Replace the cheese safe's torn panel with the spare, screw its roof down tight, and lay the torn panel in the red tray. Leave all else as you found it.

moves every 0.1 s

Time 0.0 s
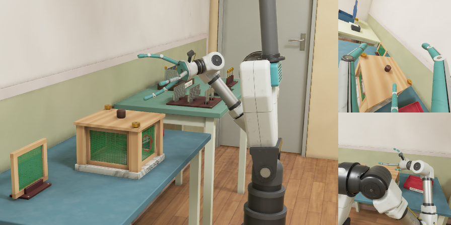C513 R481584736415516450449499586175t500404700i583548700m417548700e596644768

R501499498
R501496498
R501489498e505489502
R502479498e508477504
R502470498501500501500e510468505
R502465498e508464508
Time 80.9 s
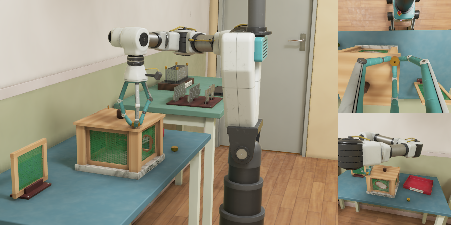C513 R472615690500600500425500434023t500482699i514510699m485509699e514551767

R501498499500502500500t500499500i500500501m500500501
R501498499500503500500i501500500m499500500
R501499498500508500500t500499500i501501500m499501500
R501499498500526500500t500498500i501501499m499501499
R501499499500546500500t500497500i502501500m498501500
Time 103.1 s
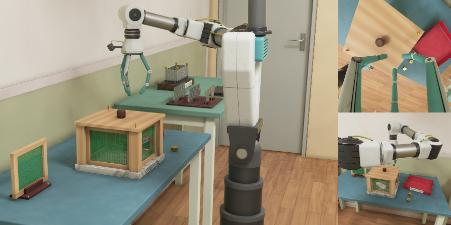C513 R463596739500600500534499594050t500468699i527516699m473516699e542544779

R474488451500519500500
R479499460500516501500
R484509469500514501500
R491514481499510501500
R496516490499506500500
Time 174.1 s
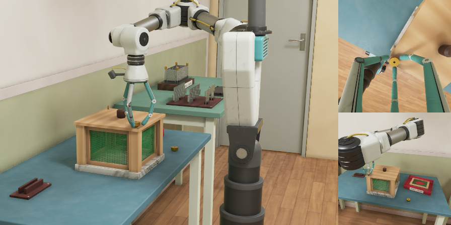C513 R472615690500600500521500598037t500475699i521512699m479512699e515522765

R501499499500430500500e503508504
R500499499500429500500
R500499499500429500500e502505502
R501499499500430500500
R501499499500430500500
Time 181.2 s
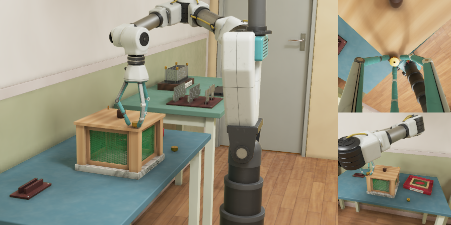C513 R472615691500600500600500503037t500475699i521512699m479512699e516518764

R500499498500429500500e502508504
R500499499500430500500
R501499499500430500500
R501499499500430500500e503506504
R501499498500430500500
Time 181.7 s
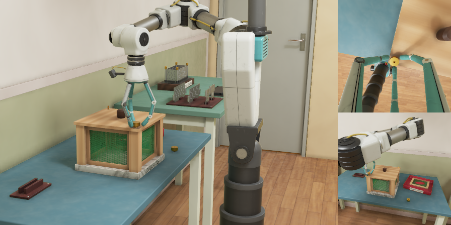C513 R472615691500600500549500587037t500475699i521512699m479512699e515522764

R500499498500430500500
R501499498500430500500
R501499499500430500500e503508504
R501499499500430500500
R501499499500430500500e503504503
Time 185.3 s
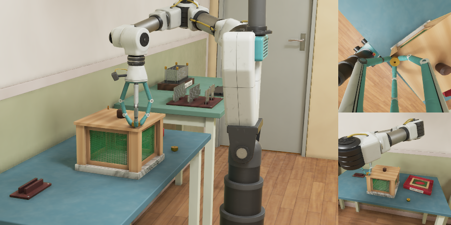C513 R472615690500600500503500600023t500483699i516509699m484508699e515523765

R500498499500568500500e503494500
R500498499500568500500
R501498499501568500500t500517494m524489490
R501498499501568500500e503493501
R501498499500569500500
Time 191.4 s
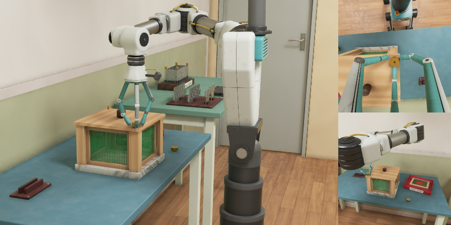C513 R472615690500600500422500438037t500475699i521513699m478512699e515528766

hold
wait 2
Rt500505500i497498500m504498500
R501499499500502500500
R501499499500503500500t500505500i497498500
R501499499500506500500t500505500i497498500m504498500
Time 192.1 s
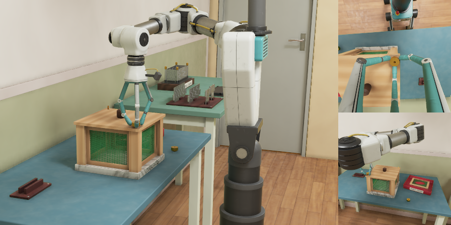C513 R472615690500600500421500439029t500480699i519511699m482511699e515528766

R501499499500512500500t500505500i497498500m504498500
R500499499501522500500t500501500i497498500m499500500
R500499498501538500500t500504499i497498499m503497499e502498502
R500499498501552501500t500511496i487493495m512491495
R501499498500562501500t500515495i483491494m518489494e503494500
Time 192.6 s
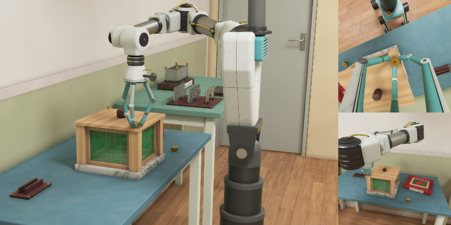C513 R472615691500600500404500474025t500482700i517509699m483509699e515528766

R501499498500566501500
R500499498500568500500t500516494i481490493m519490493
R500499498500568500500e502496500
R500499499500568500500t500518494i479489492m521488492
R500498499500568501500t500519493i477487490m523487490
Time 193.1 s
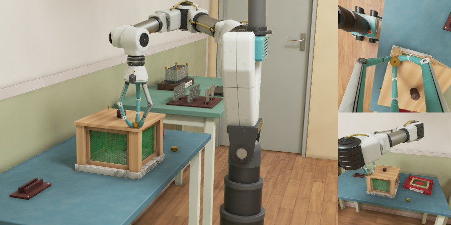C513 R472615690500600500424500564023t500483699i516509699m484509699e515525765

R500498499500569501500e504495501
R500498499500569501500
R500498499500568500500
R500498499500568500500e502495499
R500498500500568500500
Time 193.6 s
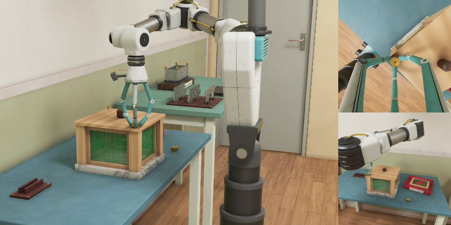C513 R472615690500600500512500599023t500483699i516509699m485509699e515523765

R500498500501569500500
R500498500501569500500e503494501
R500498500501568500500
R501498500500568501500e504493500
R501498500500566501500
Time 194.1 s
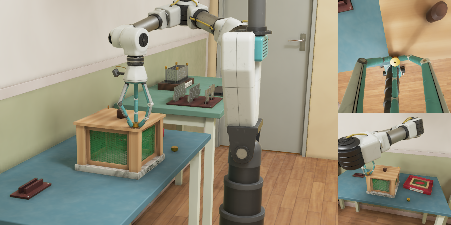C513 R472615690500600500590500544023t500484699i516509699m484509699e515521764

R501498500500554500500
R501498500500540500500
R501498500501529500500t500518494m524488491e502497501
R502498499501524500500
R502498499501523500500
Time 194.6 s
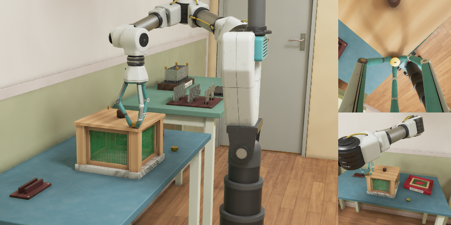C513 R471615690500600500599500485023t500484699i516509699m485509699e515519764

R502498500500525500500e503496500
R502498500500537500500
R502498499500548500500
R502499499500547500500
R502498499500538500500e502495499
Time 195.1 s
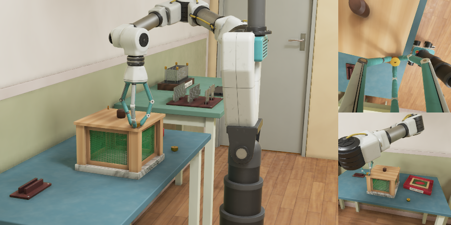C513 R471615690500600500577500436023t500484699i516509699m485509699e516517763

R502498499501529500500
R502498499501524500500
R502498499500522500500
R502498499500525500500
R502498499500537500500
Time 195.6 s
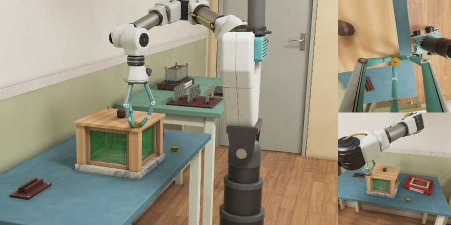C513 R471615691500600500547500412023t500484699i516509699m485509699e516516763

R502498498500551500500e501492497
R502498498500562500500
R502498498500563500500
R502498498500546500500
hold
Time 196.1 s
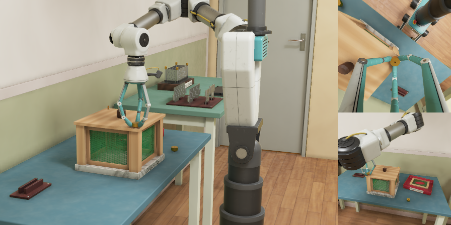C513 R472615691500600500472500404023t500484699i516509699m485509699e516512761

hold
hold
hold
hold
Rt500509498i487494496m512494496
R501498498500498500500t500501500i500500501m500500501
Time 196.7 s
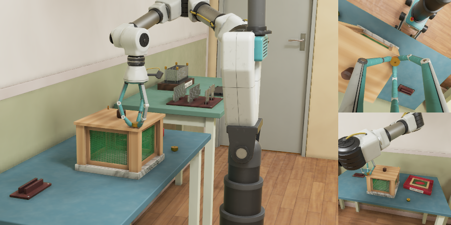C513 R472615691500600500465500406024t500483699i517509699m484509699e516512761

R501498498500496500500t500499500i501500500m499500500
R501499498500492500500t500499500i501501500m499501500
R501499498500474500500t500498499i502501499m499501499
R501499498501454500500t500498499m499502499e501507504
R501499499501438500500t500496499i503502499m498502499
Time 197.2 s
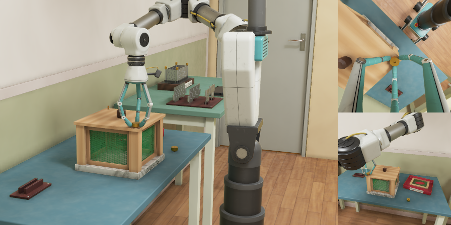C513 R472615690500600500499500400030t500480698i519511699m482511699e516513762

R500499499501432500500t500497500i501501500e501509504
R500500499500430500500t500497501i501501501m497501501
R500499499500430500500i501501501
R501499499500430499500t500499501e502509505
R501499499500430500500t500499500
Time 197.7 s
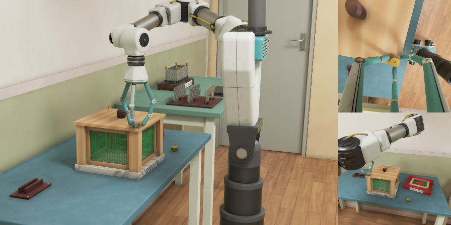C513 R472615691500600500584500446037t500476699i521512699m478513700e515517763

R501499498500430500500
R501499498500430500500e502508504
R501499499500430500500
R500499499500430500500
R500499499500430500500e502507503
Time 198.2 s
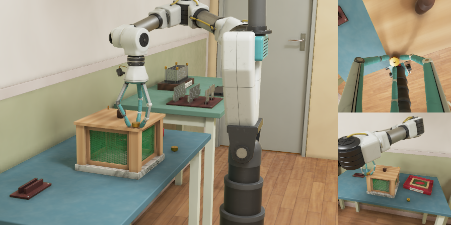C513 R472615690500600500590500543037t500475699i521512699m478513700e515520764

R500499499500429500500
R501499499500429500500
R501499498500430500500e503508505
R501499498500430500500
R501499499500430500500e502505502
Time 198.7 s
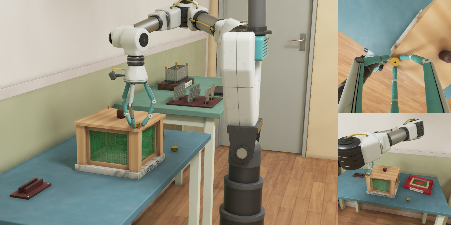C513 R472615690500600500510500599037t500475699i521512699m478513700e515523765

R501499499500430500500
R500498499500430500500
R501499499500430500500e503508504
R501499499500429500500
R501499498500429500500e502505502
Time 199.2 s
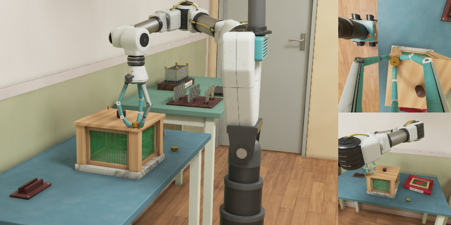C513 R472615691500600500421500561037t500475699i521512699m478513700e515526765

R501499498500430500500
R501499498500430500500
R501499499500430500500e503506503
R500499499500430500500
R500499499500433500500
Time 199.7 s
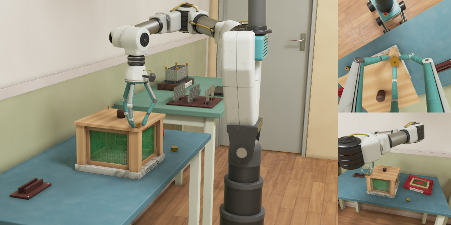C513 R472615690500600500406500465037t500475699i521512699m478513700e515528766

R500499499501452500500
R501499499501474500500
hold
R501499498
hold
hold
